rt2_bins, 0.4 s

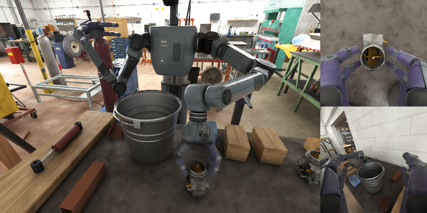R 401 -303 513, 71 70 -7, 69 -71 -13, 151, tips 22 -87 176, 22 87 176, -22 87 176, -22 -87 176. L 738 200 89, 37 6 -93, 22 -97 3, 72, tips 23 45 175, 22 -46 176, -22 -45 176, -22 47 176. Camera 1146 170 558, -85 -21 -48, -23 97 -1

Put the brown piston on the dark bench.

0 128 128 128 128 128 128 0 128 128 128 128 128 128 128 128 128 128 128 128 121 127 172 128 128 128 91 128 138 128 128 119 128 128 117 128 128 138 128
